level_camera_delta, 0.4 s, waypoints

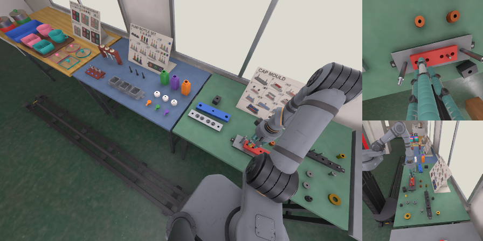R 423 806 306, 1 100 -1, 100 -1 -3, 29. Base. Head 40 60. Camera 891, 0 87 50, 100 0 0

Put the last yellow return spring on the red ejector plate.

R532434466500500500500 B500500500
